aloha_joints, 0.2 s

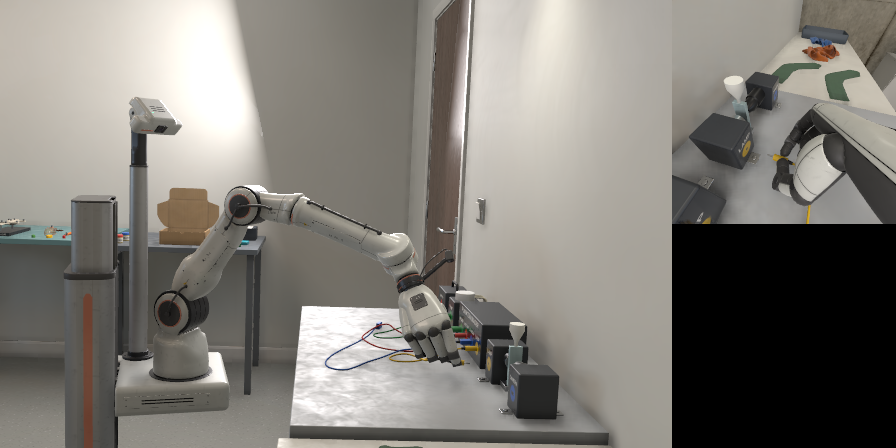R joints 34 27 81 -48 49 88, 658 -483 38, 46 -5 -89, -26 -96 -8, 0, tips 24 51 156, 26 77 157, 10 64 89, -14 60 80, -31 59 73. Torso joints 299. Base. Camera 13 -1872 507, 24 96 -11, 97 -24 3
[0.597, 0.475, 1.420, -0.841, 0.862, 1.544, 0.00, 0.024, 0.051, 0.156, 0.026, 0.077, 0.157, 0.010, 0.064, 0.089, -0.014, 0.060, 0.080, -0.031, 0.059, 0.073, 0.299, 0.000, 0.000, 0.000]

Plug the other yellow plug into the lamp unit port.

[0.592, 0.496, 1.405, -0.857, 0.855, 1.567, 0.00, 0.026, 0.063, 0.150, 0.028, 0.067, 0.151, 0.010, 0.063, 0.089, -0.015, 0.060, 0.080, -0.031, 0.059, 0.073, 0.299, 0.000, 0.000, 0.000]
